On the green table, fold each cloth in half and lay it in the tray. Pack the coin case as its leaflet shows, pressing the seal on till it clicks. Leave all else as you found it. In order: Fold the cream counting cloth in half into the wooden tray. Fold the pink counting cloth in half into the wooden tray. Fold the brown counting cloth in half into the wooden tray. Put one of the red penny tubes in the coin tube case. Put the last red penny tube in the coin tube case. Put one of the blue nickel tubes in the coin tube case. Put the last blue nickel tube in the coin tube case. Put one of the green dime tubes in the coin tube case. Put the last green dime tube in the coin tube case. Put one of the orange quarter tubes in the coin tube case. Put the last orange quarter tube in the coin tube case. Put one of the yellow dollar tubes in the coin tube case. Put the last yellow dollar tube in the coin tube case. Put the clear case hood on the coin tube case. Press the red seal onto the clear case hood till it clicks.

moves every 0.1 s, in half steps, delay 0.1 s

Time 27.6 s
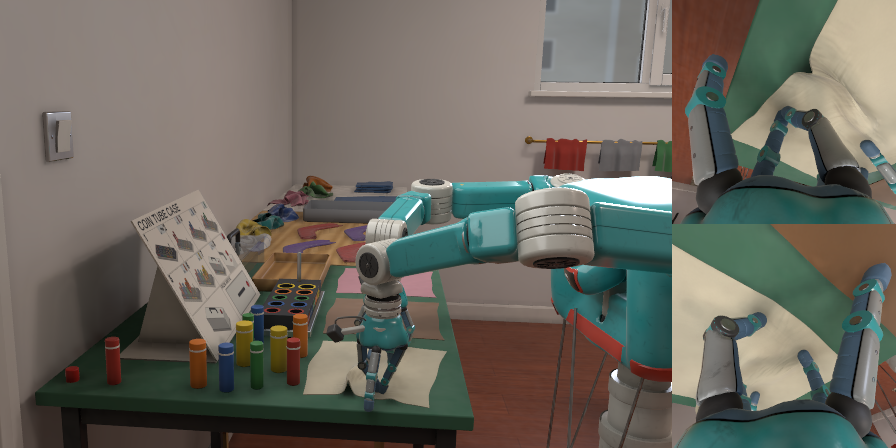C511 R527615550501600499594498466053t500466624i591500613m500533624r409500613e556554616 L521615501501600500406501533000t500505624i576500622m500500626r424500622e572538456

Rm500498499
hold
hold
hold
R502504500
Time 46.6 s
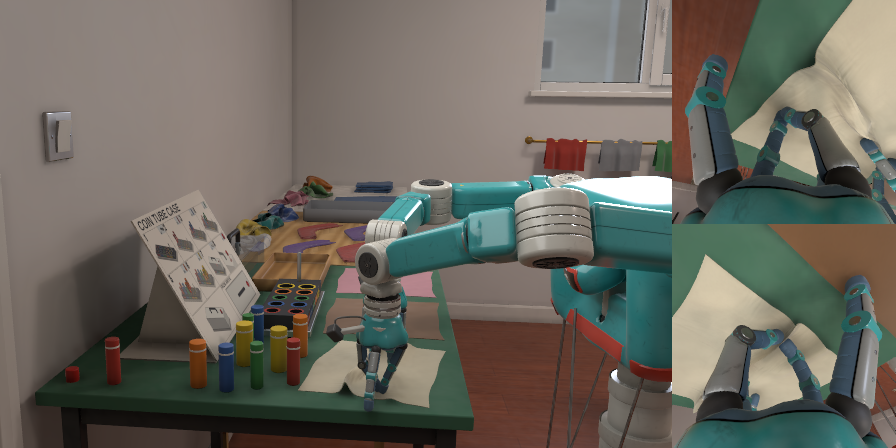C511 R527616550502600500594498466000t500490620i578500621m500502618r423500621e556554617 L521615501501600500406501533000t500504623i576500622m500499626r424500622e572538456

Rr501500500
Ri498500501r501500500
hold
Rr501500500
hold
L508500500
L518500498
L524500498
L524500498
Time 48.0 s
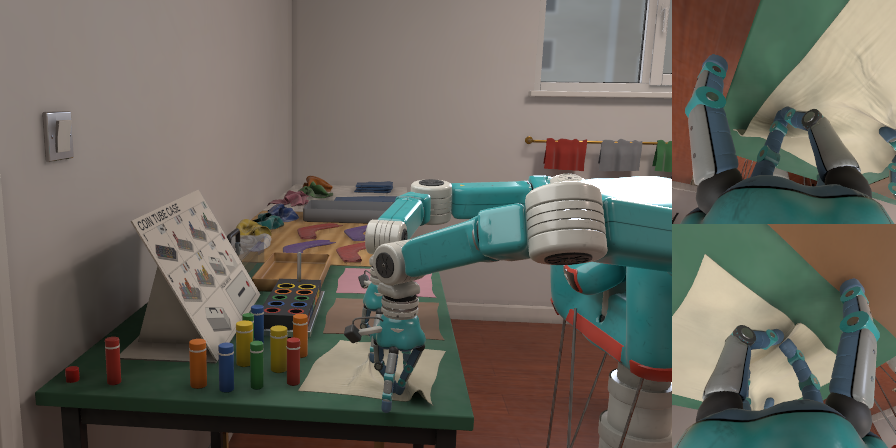C511 R527616550502600500594498466000t500490620i576500622m500502618r425500622e556554617 L528615500501600500406501533000t500504623i576500622m500499626r424500622e575536452

hold
hold
hold
L502492500t500468469i502500499m500548442r498500499
L502484498t500486487i509500496m500532469r491500496
L500478498t500512498i513500493m500509488r487500493
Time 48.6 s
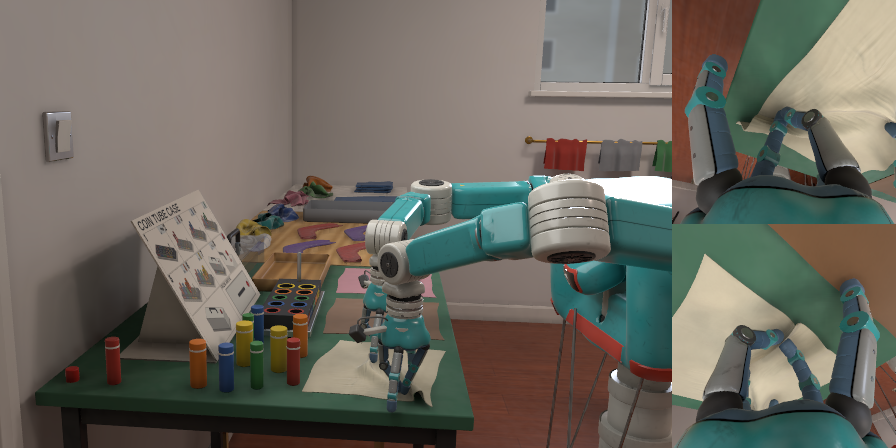C511 R527616550502600500594498466000t500490620i576500622m500502618r425500622e556554617 L530614500501600500406501533000t500504623i576500621m500499626r424500621e575535451

L498478500500500498500t500524500i515500491m500481497r485500491
L494480500t500523501i511500492m500468499r489500492
L486484502i508500493m500467503r492500493
L478488506
L474490508t500503500i502500498r498500498
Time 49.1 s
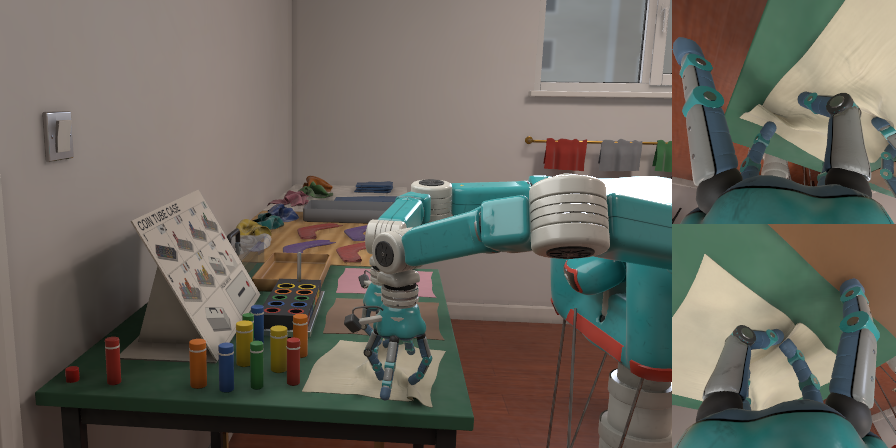C511 R527616550502600500594498466000t500490620i576500622m500502618r425500622e556554617 L527610500502600500406502533042t500530623i592500612m500474623r408500612e575534451

L476494506
L480496504i502500498r498500498
L488496504
hold
hold
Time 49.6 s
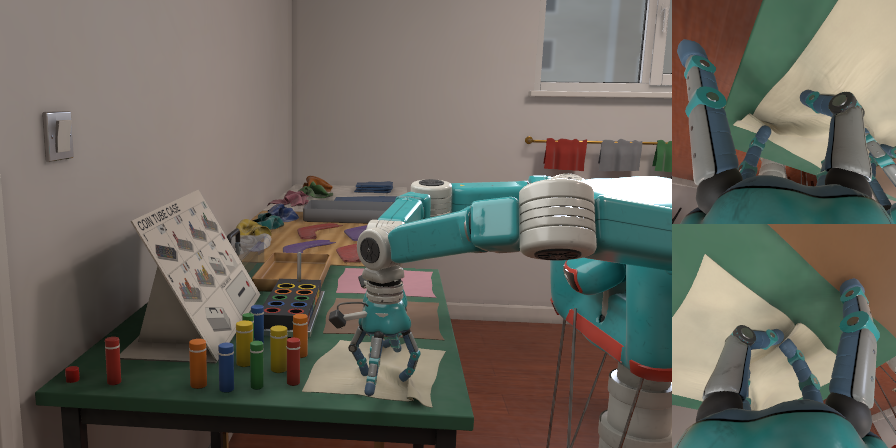C511 R527616550502600500594498466000t500490620i576500622m500502618r425500622e556554617 L522609501502600500406502533050t500532623i590500614m500468623r410500614e573535456

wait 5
L500504502
L500510504
L498518506500502502500
L496520506
L498518506
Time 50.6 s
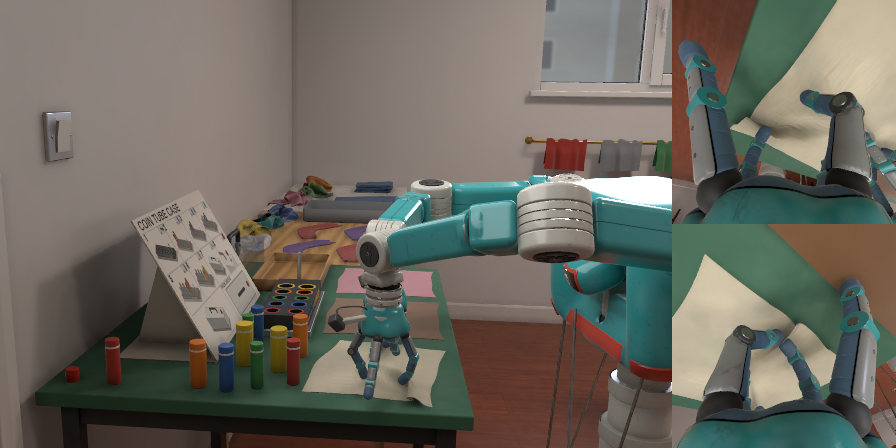C511 R527616550502600500594498466000t500490620i576500622m500502618r425500622e556554617 L522611502502600500406502533050t500532623i590500614m500468623r410500614e573537456

L498512506
L500506502
hold
hold
hold
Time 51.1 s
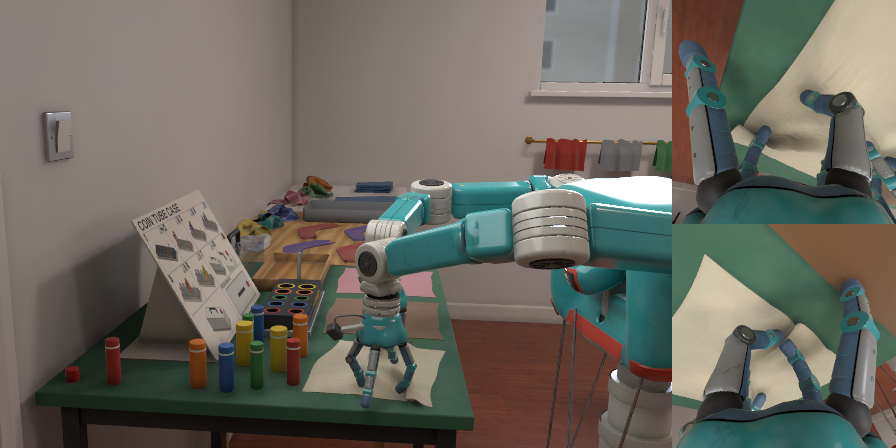C511 R527616550502600500594498466000t500490620i576500622m500502618r425500622e556554617 L521615503501600500406501534050t500532623i590500614m500468623r410500614e572539458

hold
L500498502
L500500502
L502502500
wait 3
Lt500495500i506500495m500505500r494500495
hold
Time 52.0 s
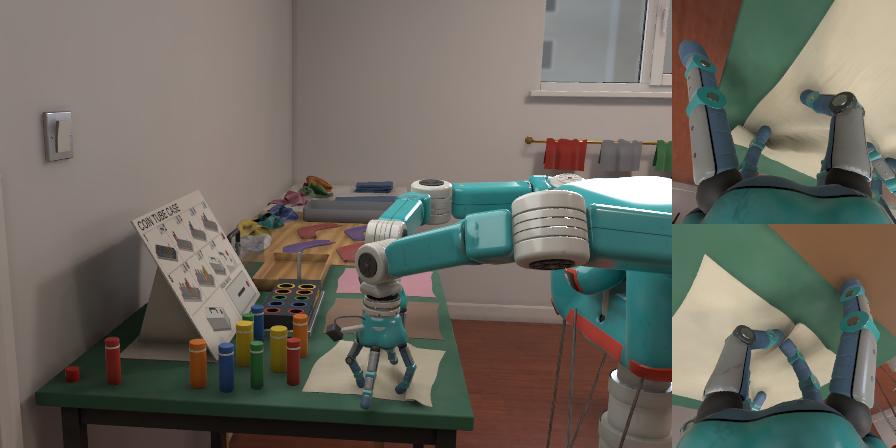C511 R527616550502600500594498466000t500490620i576500622m500502618r425500622e556554617 L521615503501600500406501534050t500532623i590500614m500469623r410500614e572539458

L502500500
Lt500494500m500505500
Lt500494500m500505500
Lt500498499i501500499m500505500r499500499
Lm500505500
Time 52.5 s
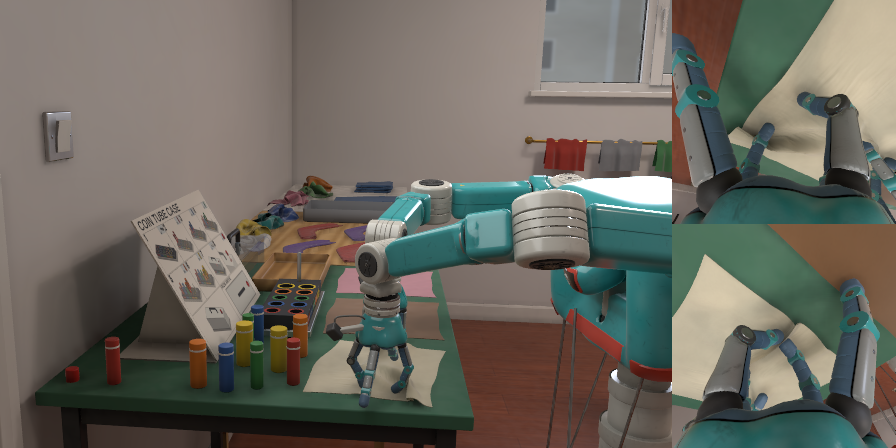C511 R527616550502600500594498466000t500490620i576500622m500502618r425500622e556554617 L521615503500600500406500534039t500528624i595500609m500475623r405500609e572539458

L504500500t500500499m500505500
Lm500505500
Lm500506500
Lm500506500
Lm500504499
Lt500484494i500500499m500523487r500500499
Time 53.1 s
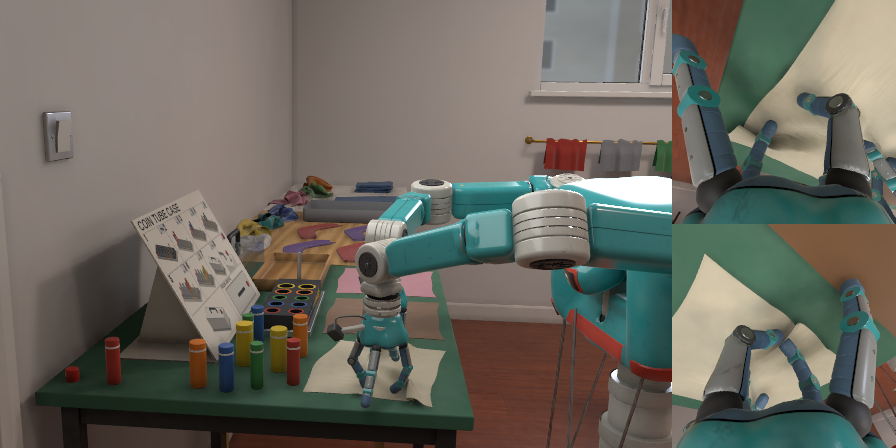C511 R527616550502600500594498466000t500490620i576500622m500502618r425500622e556554617 L521615503502600500406502534035t500528623i595500610m500480624r405500610e572539458

Lt500470483i498500502m500540468r502500502
L500498500t500464473i495500504m500543453r505500504
Lt500476481i495500504m500528470r505500504
R502498500 Lt500510508i504500496m500485512r496500496
Lt500510508m500487512
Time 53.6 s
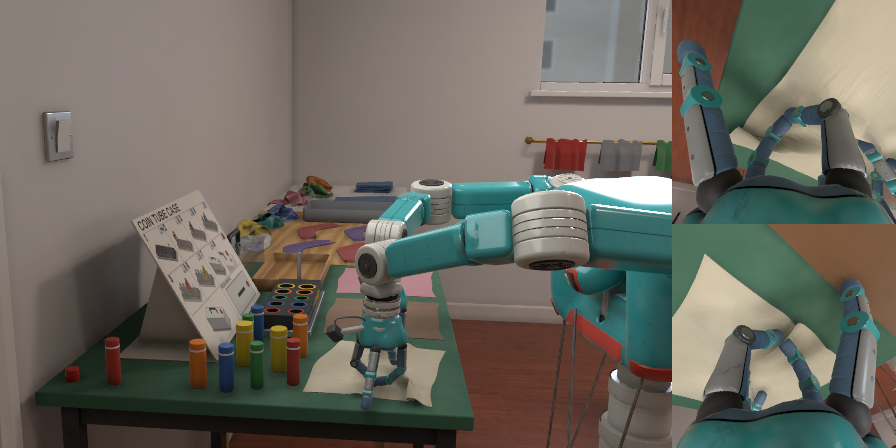C511 R527616550502600500594498466000t500490620i576500622m500502618r425500622e556554617 L521616503501600500406501534000t500510615i590500614m500502611r410500614e572539458

L502498500t500506506m500489510
Lt500498502m500496505
Lt500493501m500502501
Lm500502501
R500494500 Lt500506500m500486500
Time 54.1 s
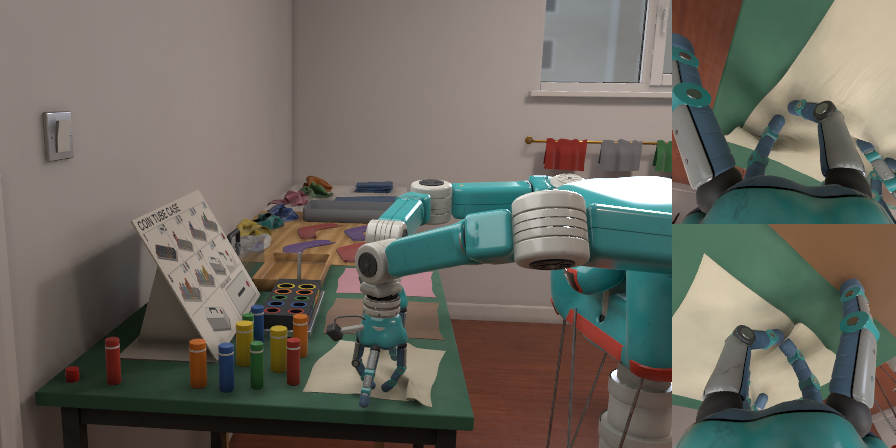C511 R527616550502600500594498466000t500490620i576500622m500502618r425500622e556554617 L521615503501600500406501534009t500515623i596500609m500492623r404500609e572539458

R500490500 L504500500t500518499m500478500
R502486500 L504498500t500530498m500470500
R502482500 L502494502t500532497m500470499
R500480500 L500492502t500525496m500475498
R500480500 L500492502t500504500m500487498
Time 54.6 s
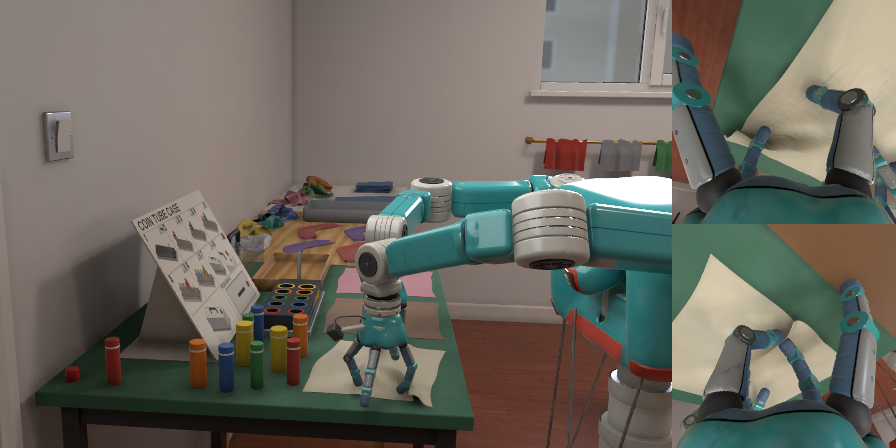C511 R527613550502600500594498466000t500490620i575500622m500501618r425500622e556553617 L521615503501600500406501534067t500544621i596500608m500463623r404500608e572539458

R502480500 L502492502t500493502m500499500
R502480500 L502492502t500490503m500505501
R502480502 L502492502
R502480502 L502492502
R500482500 L502492502
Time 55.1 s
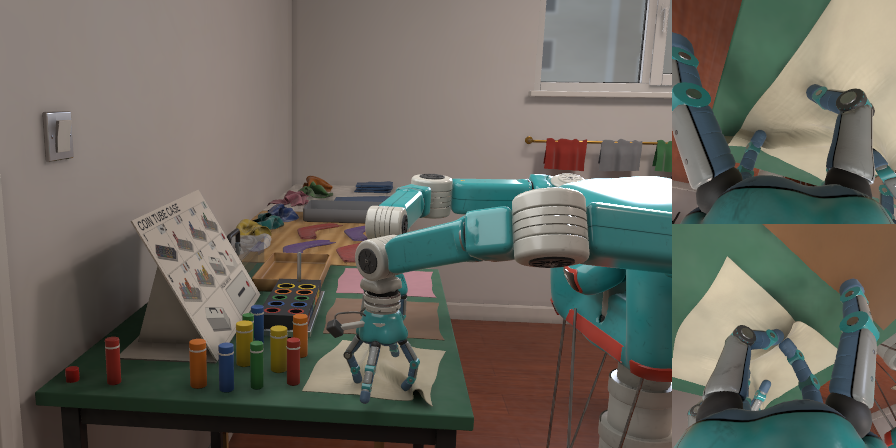C511 R527609550502600500594498466000t500490620i575500622m500501618r425500622e556551617 L521614504501600500406501534067t500540623i596500608m500460623r404500608e572538458

R500486498 Lt500499500m500502500
R502490500 Lt500500501m500501500
L500496500t500500501
Lt500501500
hold
Lt500500499
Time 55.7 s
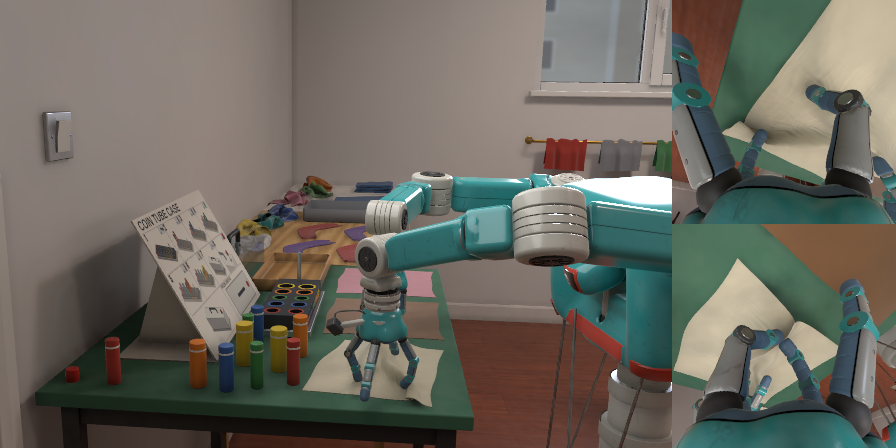C511 R527606550502600500594498466000t500490620i575500622m500501618r425500622e556549617 L521613504501600500406501534065t500540623i596500608m500461623r404500608e572538458

hold
L502500500
L502506502
L502510502498498500500
L500506500
L500500500500500500500
L502498500
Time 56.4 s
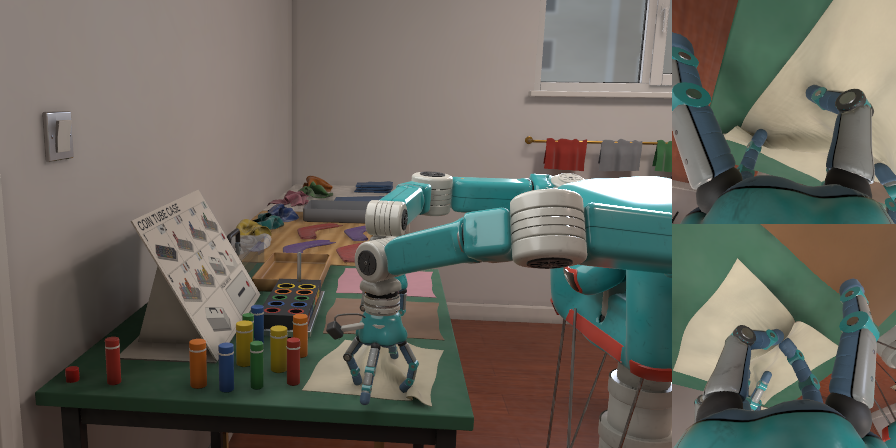C511 R527606550502600500594498466000t500490620i575500622m500501618r425500622e556549617 L521615504501600499406501533065t500539623i596500608m500461623r404500608e571539459

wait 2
L502498500
L502500500
L502502500
hold
L502500500t500500501
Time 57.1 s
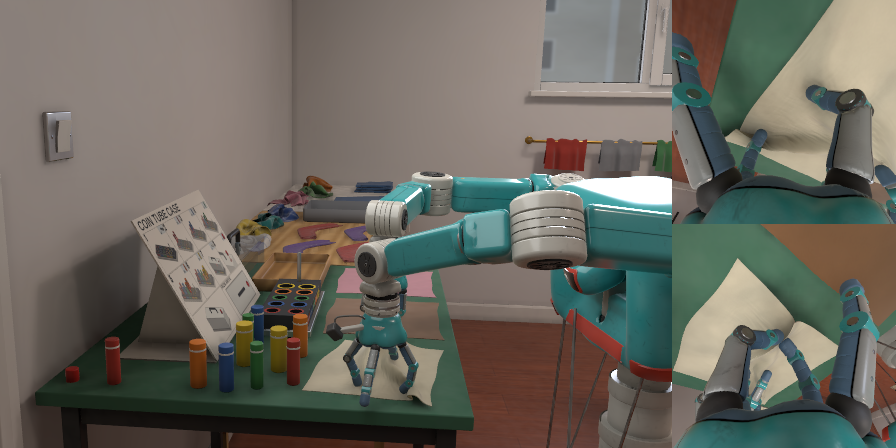C511 R527606550502600500594498466000t500490620i575500622m500501618r425500622e556549617 L521616504501600499406501533065t500539623i596500608m500461623r404500608e571539459

Lm500500501
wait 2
Lt500495500m500505500
hold
Lt500494500
Lt500494500m500505500
Lt500494500m500505500
Lt500499500m500506500
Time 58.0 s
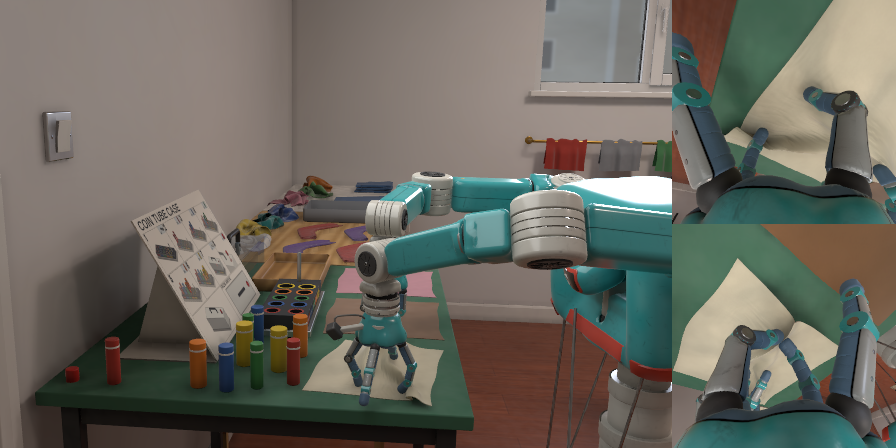C511 R527606550502600500594498466000t500490620i575500622m500501618r425500622e556550617 L521615504501600500406501533059t500536624i596500608m500464623r404500608e571539459

Lt500499499m500506500
L504500498m500506500
Lm500506499
Lm500506500
L500500500m500506499
hold
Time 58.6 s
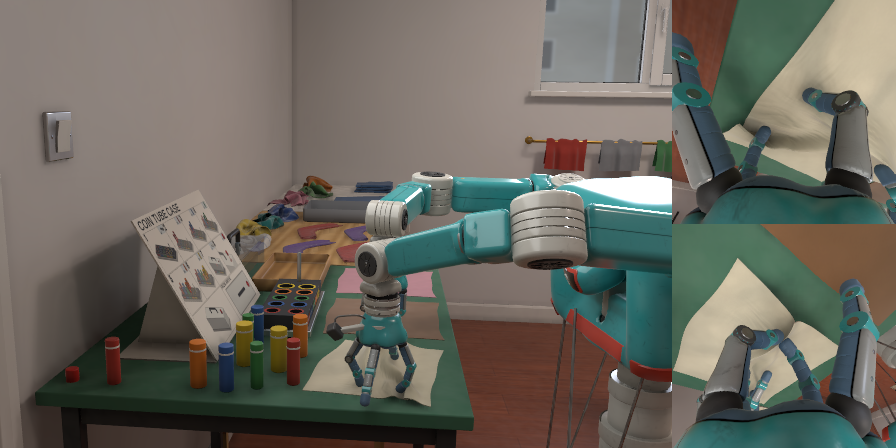C511 R527606550502600500594498466000t500490620i575500622m500501618r425500622e556550617 L521615504502600499406502533053t500535623i596500608m500469624r404500608e571539459

L500502500m500507499
hold
Lm500503500
L500500500t500496499i499500501m500506498r501500501
Lt500495499i497500503m500508498r503500503
Lt500495499i496500504r504500504
Lt500496500i495500504r505500504
Lt500496500i495500504m500504499r505500504
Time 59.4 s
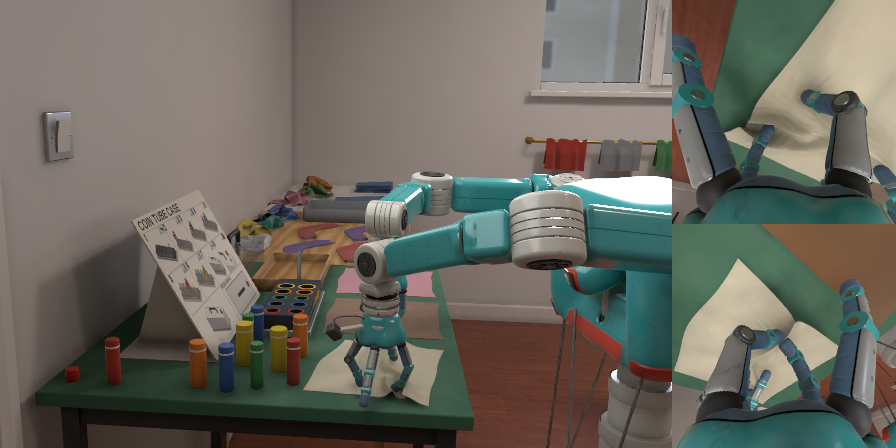C511 R527607550502600500594498466000t500490620i575500622m500501618r425500622e556550617 L521616504501600499406501533043t500532622i594500610m500476622r406500610e571539459

Lt500496499i495500504r505500504
Lt500495499i495500504m500503499r505500504
Li496500503r504500503
Li499500500m500502500r501500500
Lt500497500i501500499m500502500r499500499
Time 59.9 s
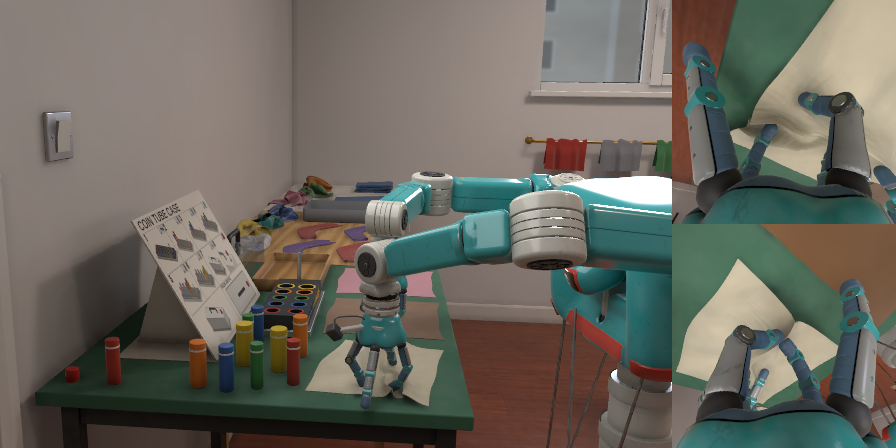C511 R527606550502600500594498466000t500490620i575500622m500501618r425500622e556549617 L521616504501600499406501533035t500529622i587500616m500480621r413500616e571539459

Lt500496499i500500499m500504499r500500499
Lt500493499i495500503m500506498r505500503
Lt500493498m500506498
Li494500503m500505498r506500503
Lt500495499i494500503m500505499r506500503
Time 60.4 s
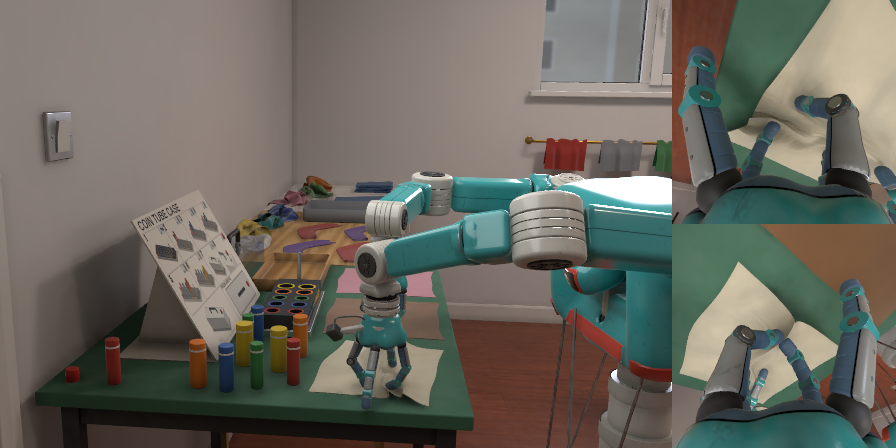C511 R527606550502600500594498466000t500490620i575500622m500501618r425500622e556549617 L521616504501600499406501533026t500525622i585500617m500485620r415500617e571539459

Li494500503r506500503
hold
Lt500497500i497500502m500503500r503500502
Li498500501r502500501
L502498500t500497500m500503500
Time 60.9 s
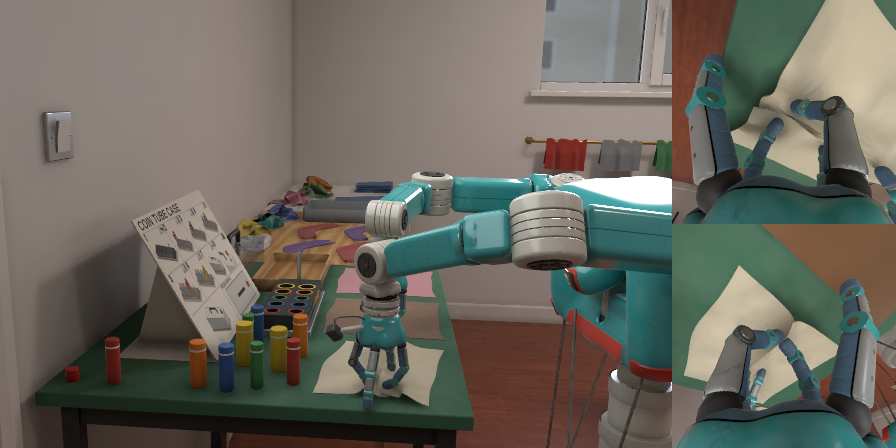C511 R527606550502600500594498466000t500490620i575500622m500501618r425500622e556549617 L521616504501600499406501533015t500519620i577500621m500490619r423500621e571540459

Lt500497499m500503499
Lt500497499m500503499
Lm500503499
L502498500t500498500
hold
Lt500498500m500502499
hold
Lt500498500m500503500
hold
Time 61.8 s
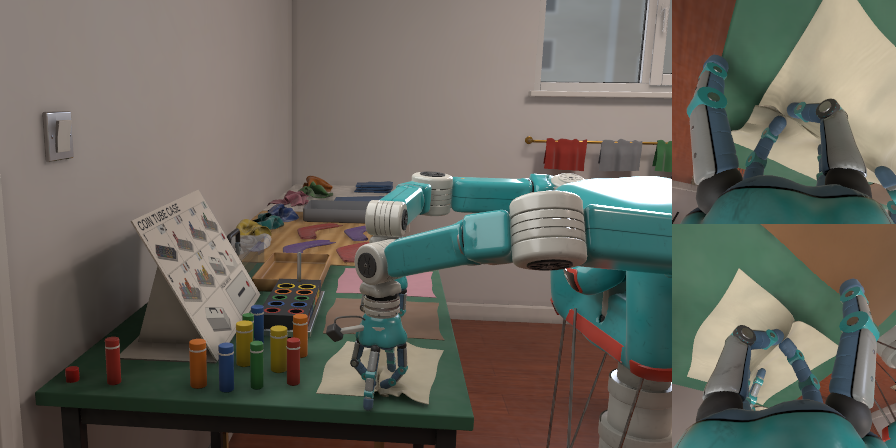C511 R527606550502600500594498466000t500490620i575500622m500501618r425500622e556549617 L521616504501600499406501533006t500514620i575500622m500494618r424500622e571540459

Lt500493497i502500499m500510495r498500499
Lt500485492m500519486
Lt500485491m500520485r499500500
Lt500486491i499500500
L502498500t500486491r501500501
Lm500519485
Lr501500500
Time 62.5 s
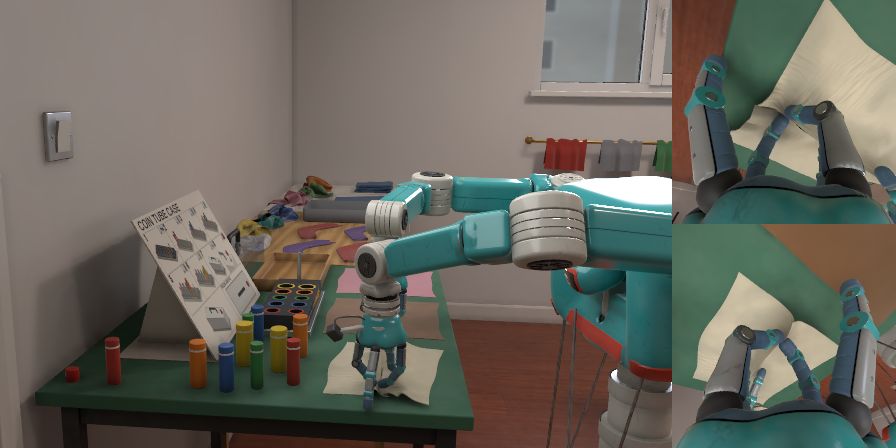C511 R527606550502600500594498466000t500490620i575500622m500501618r425500622e556550617 L521616504501600499406501533000t500510620i575500621m500498618r423500622e571540459

hold
Lt500485491
Lr501500500
R502496500 L502496500
R502492500 L502486500
R500488498 L504474500m500520484
R500482500 L504462500
R502480500 L502454500
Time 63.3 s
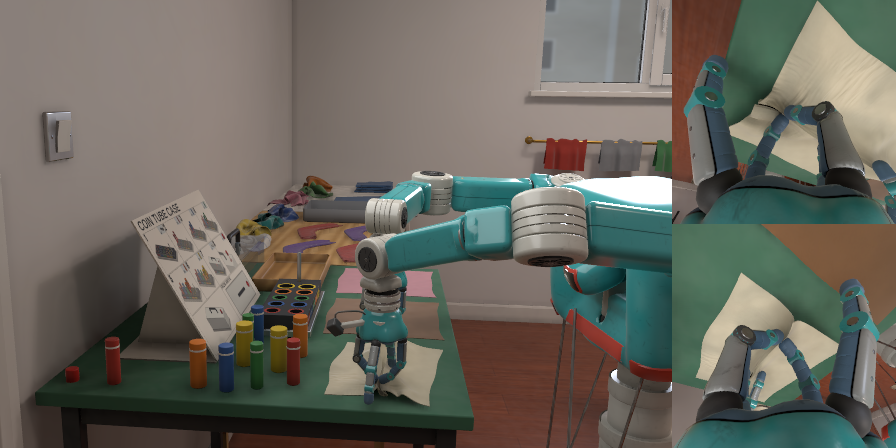C511 R527605550502600500594498466000t500490620i575500622m500501618r425500622e556549617 L521613504501600499406502533000t500510620i575500621m500498618r425500622e572538458

R500476500 L502450500
R500474498500498500500 L502452500t500485490
R500470500 L504452498
R502470500500500502500 L504452500
R500466500 L504452500
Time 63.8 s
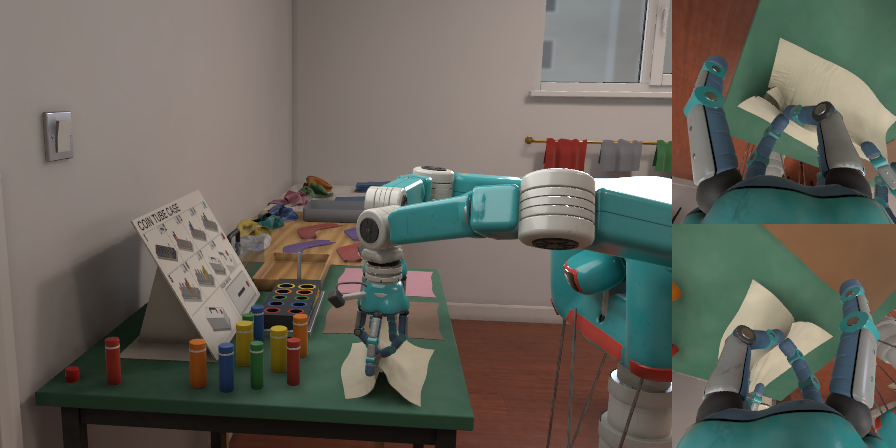C511 R527599550502600500594498467000t500490620i575500622m500501618r425500622e556546617 L521600504501600499406501533000t500510620i575500621m500498618r425500622e573532457

R500464500 L502452500
R500462502 L502452498
R502460502 L502452500
R500456500e504472498 L502452500
R500454500 L502452500
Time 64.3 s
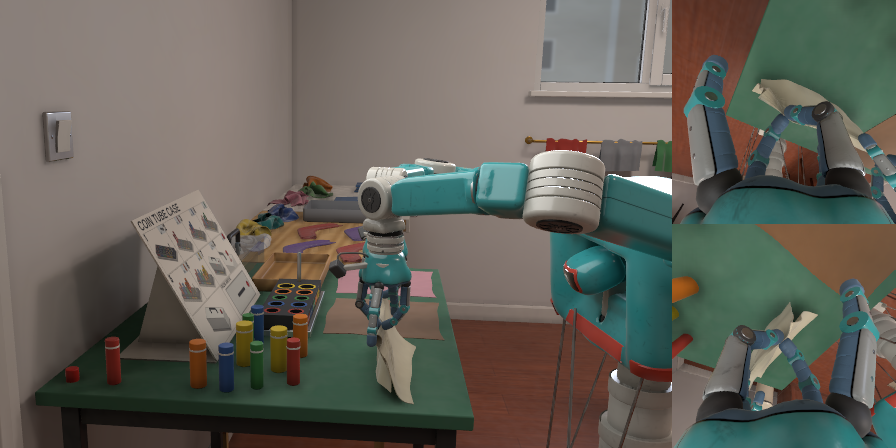C511 R526591550501600500594499467000t500490620i575500622m500501618r425500622e557542616 L522589504501600499406501533000t500510620i575500621m500498618r425500622e575526457

R500450502 L504452500502500502500
R500448502 L504452500
R502446502500500502500 L502452500
R502448500 L502456498
R500456502 L502462500
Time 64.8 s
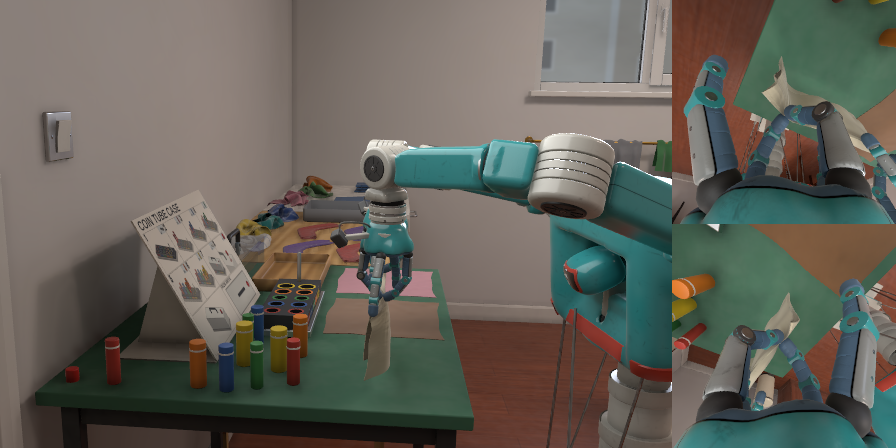C511 R526577551500600500594500467000t500490620i575500622m500501618r425500622e558534615 L522576503501600500406500533000t500510620i575500621m500498618r425500622e577521457

R502468500 L502472500
R502482500
L502494500
hold
hold
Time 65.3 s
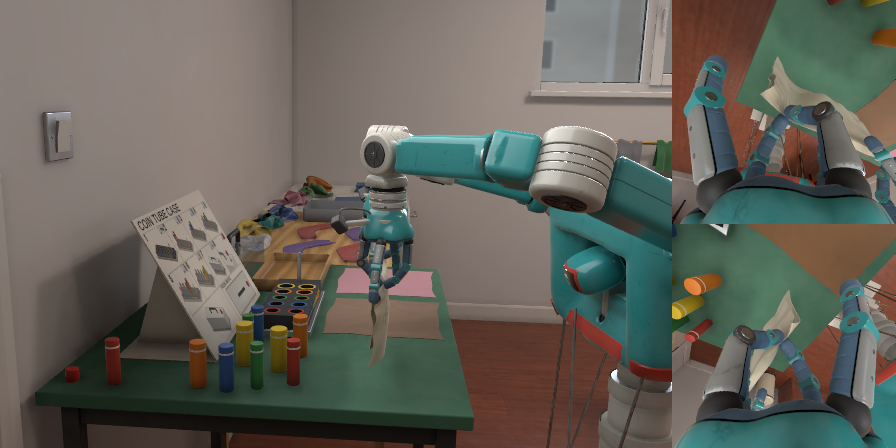C511 R526571551500600500594500467000t500490620i575500622m500501618r425500622e559531614 L522572503501600500406500533000t500510620i575500621m500498618r425500622e578519458

hold
hold
hold
hold
hold
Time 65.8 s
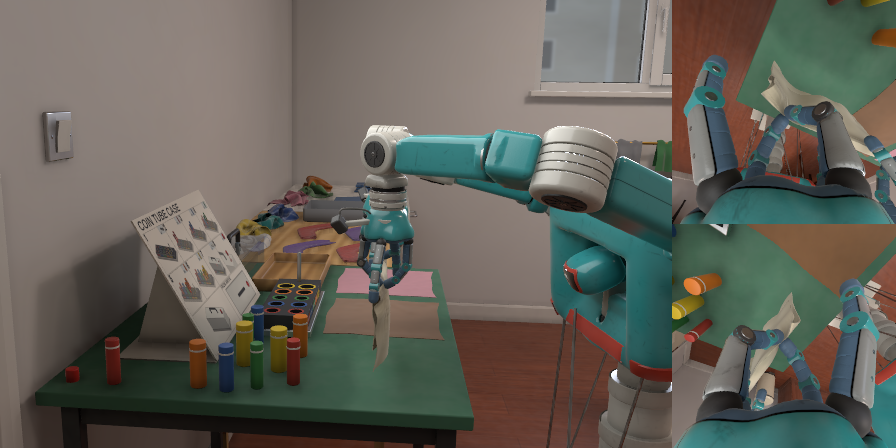C511 R526571551500600500594500467000t500490620i575500622m500501618r425500622e559531614 L522572503501600500406500533000t500510620i575500621m500498618r425500622e578519458

hold
hold
hold
hold
hold
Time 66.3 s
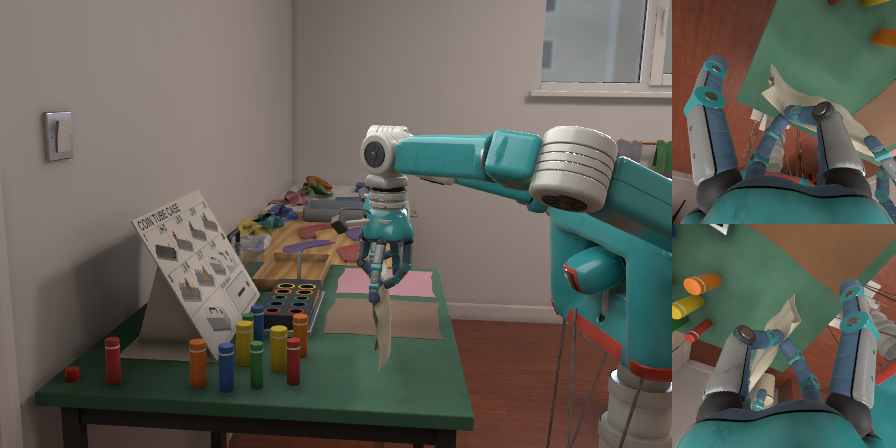C511 R526571551500600500594500467000t500490620i575500622m500501618r425500622e559531614 L522572503501600500406500533000t500510620i575500621m500498618r425500622e578519458

hold
hold
hold
hold
hold
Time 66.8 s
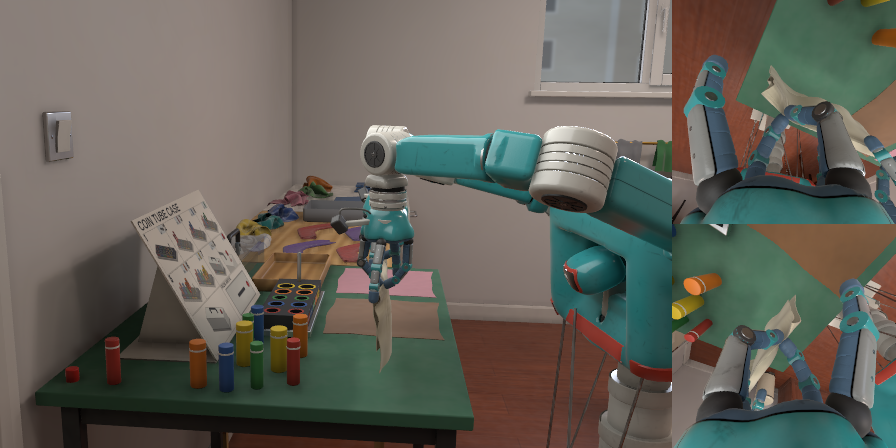C511 R526571551500600500594500467000t500490620i575500622m500501618r425500622e559531614 L522572503501600500406500533000t500510620i575500621m500498618r425500622e578519458

hold
hold
hold
hold
hold
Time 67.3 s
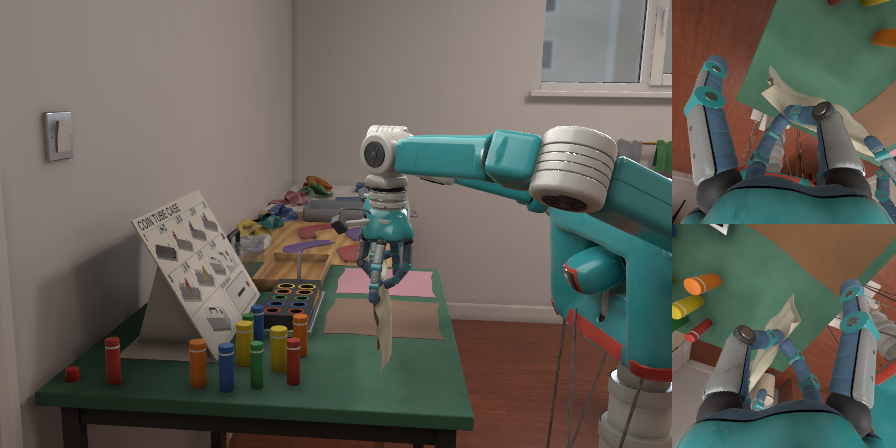C511 R526571551500600500594500467000t500490620i575500622m500501618r425500622e559531614 L522572503501600500406500533000t500510620i575500621m500498618r425500622e578519458

hold
hold
hold
hold
hold
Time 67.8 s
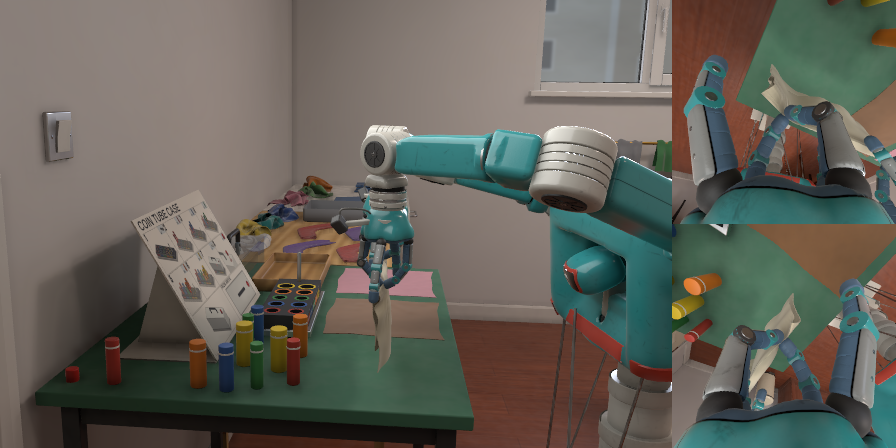C511 R526571551500600500594500467000t500490620i575500622m500501618r425500622e559531614 L522572503501600500406500533000t500510620i575500621m500498618r425500622e578519458

hold
hold
hold
hold
hold
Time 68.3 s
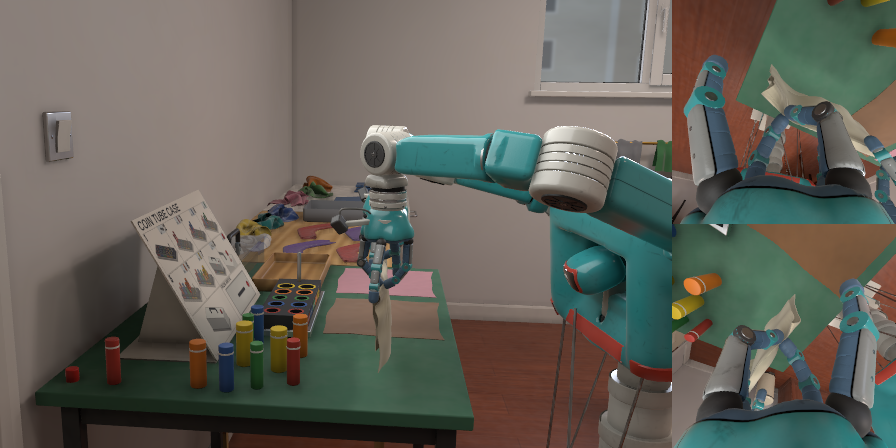C511 R526571551500600500594500467000t500490620i575500622m500501618r425500622e559531614 L522572503501600500406500533000t500510620i575500621m500498618r425500622e578519458

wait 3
R498496514500496502500 L504496514500498504500
R492496528500494506500 L504496530500494506500
R488496544500490508500 L506494548500490508500
R484494554500488510500e504496556 L506494556500486510500
R482494558498486512500e506492560 L506496558500486512500
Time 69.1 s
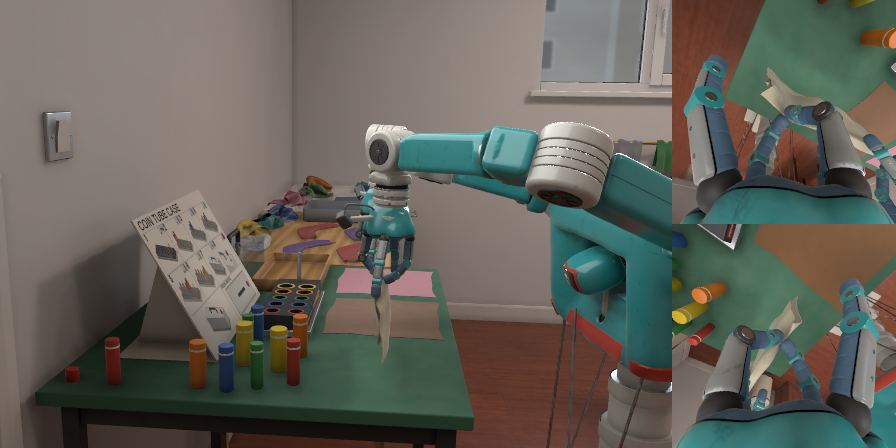C511 R523571558496600500596504472000t500490620i575500622m500501618r425500622e559531620 L522571511496600500404496528000t500510620i575500621m500498618r425500622e578518460

R484496560500486512500e506500560 L506494560502486512500e500482536
R484496560500486510500e508504556 L506496560502486510500e498486538
R482494558500486510500 L506494560502486510500
R482494558500486512500 L506496560502486512500
R482496558500486512500 L506494560502486512500
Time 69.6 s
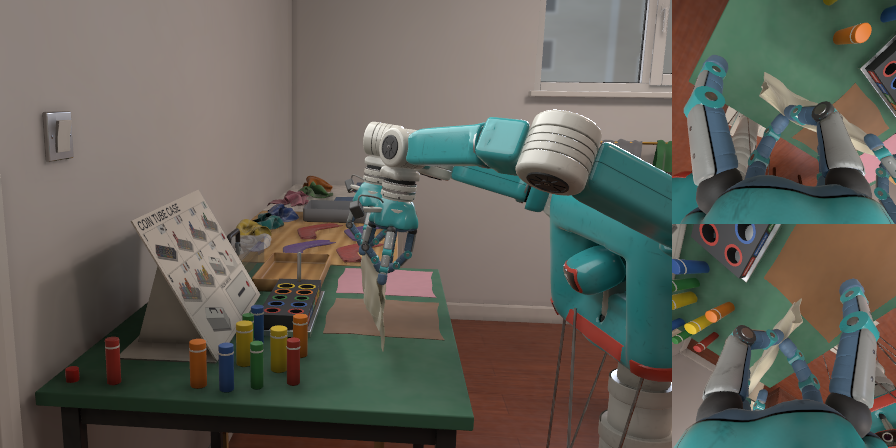C511 R519571572487599498598513484000t500490620i575500622m500501618r425500622e561531635 L523571525487599500402487516000t500510620i575500621m500498618r425500622e577515470

R484494558498486510500 L506494560500486512500
R484496556498488510500 L504496558500488510500
R486496548500490510500 L504496548500490508500
R490496536500492508500 L504496536502492508500
R496496518 L504496518
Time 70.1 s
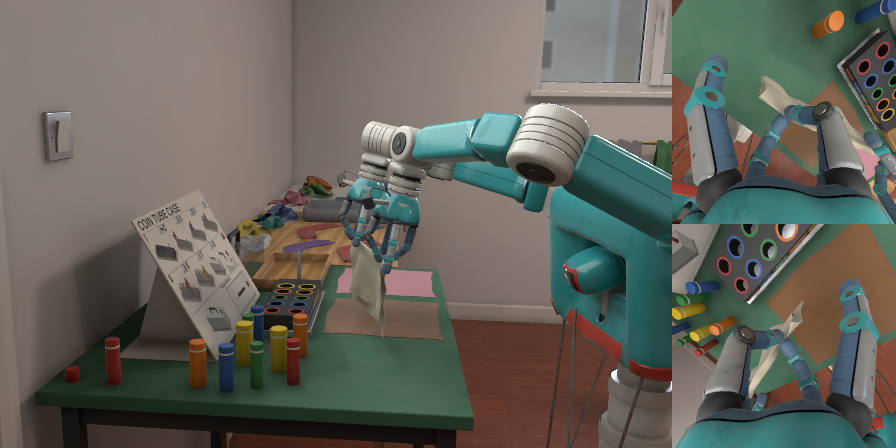C511 R513570588477597494597523496000t500490620i575500622m500501618r425500622e565533649 L524570542476597499403476504000t500510620i575500621m500498618r425500622e577513482

R500496506500498500500
L502498500500500500500
hold
L502496500
B500500497
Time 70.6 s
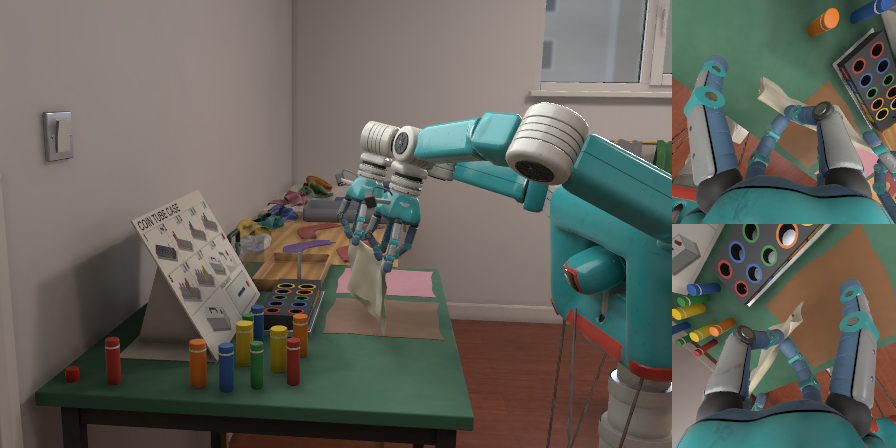C511 R513570589476597494597524498000t500490620i575500622m500501618r425500622e566533651 L524570543475597499403475502000t500510620i575500621m500498618r425500622e577513484

B500500491
B500500483
B500500475
B500499468
R502498502 L502498502 B500498461
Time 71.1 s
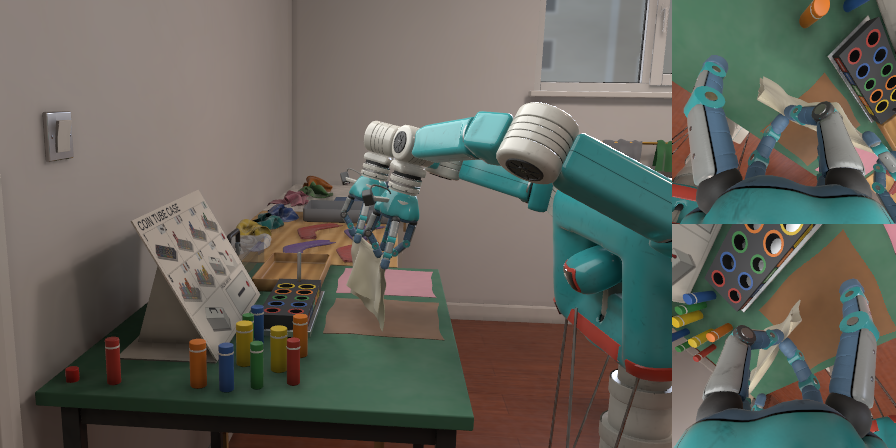C511 R515570596476597495597524492000t500490620i575500622m500501618r425500622e570533654 L524570549475597500404475508000t500510620i575500621m500498618r425500622e575512486

B500496456
B500494450
B500493445
R500498502 B500490441
R500498502 L500498502 B500488436
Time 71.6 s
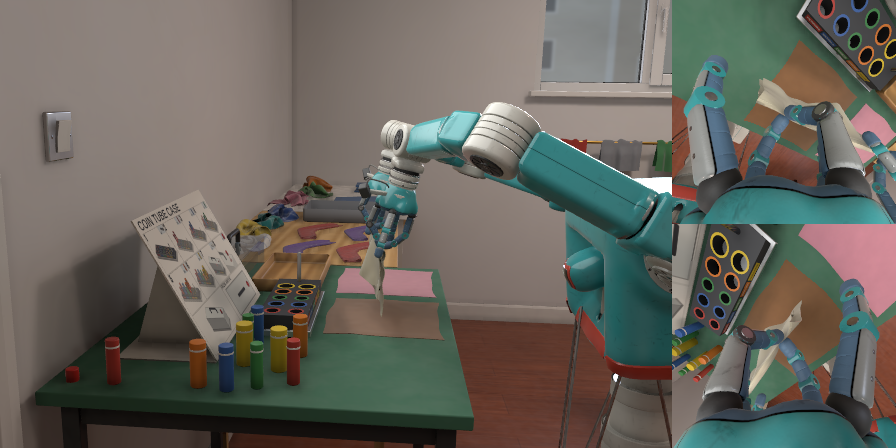C511 R526570619475597500594524474000t500490620i575500622m500501618r425500622e590533665 L526570572475597505407475525000t500510620i575500621m500498618r425500622e564513500

B500486432
B500483429
B501480426
R502498502 B502477423
B502475423
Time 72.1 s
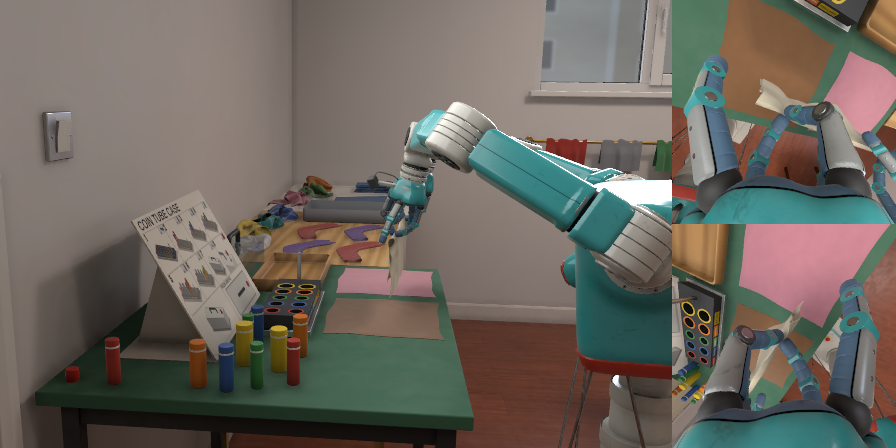C511 R549570649476597507583524450000t500490620i575500622m500501618r425500622e622533675 L536570603478597512417475550000t500510620i575500621m500498618r425500622e554513523

Rt500528474 B503472424
B504469418
L504498504 B506466422
B506463435
B505460442
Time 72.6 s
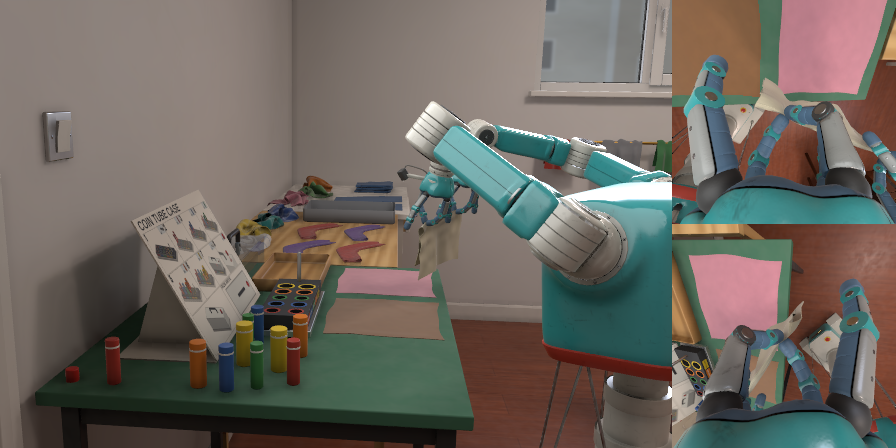C511 R586570676480597514561524425000t500490620i575500622m500501618r425500622e664533676 L559570637483597518439475575000t500510620i575500621m500498618r425500622e548513555

L498498498 B505457445
B504454448
B504451451
B503448455
B503446460
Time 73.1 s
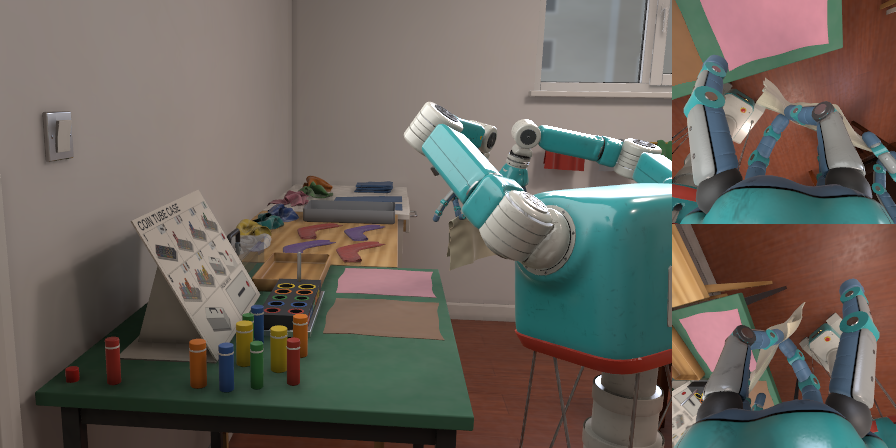C511 R617570688484597519541524412000t500490620i575500622m500501618r425500622e696533667 L580570657488597522459475588000t500510620i575500621m500498618r425500622e551513584

R500498500 B502443466
B502441472
B501439478
R500496500 B501437483
L498496498 B500436489
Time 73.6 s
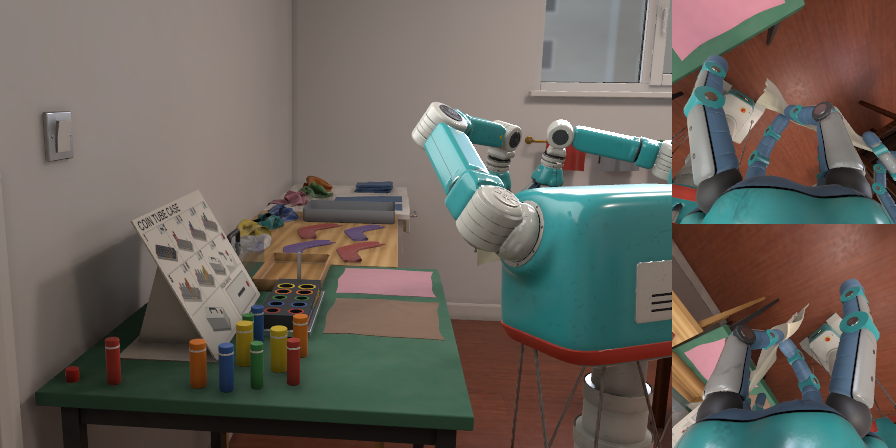C511 R644570693488597522521524405000t500490620i575500622m500501618r425500622e716533656 L602570671493597524479475595000t500510620i575500621m500499618r425500622e557513604

B499434496
R498498498 B499433501
B498433499
B500432509
B507432513
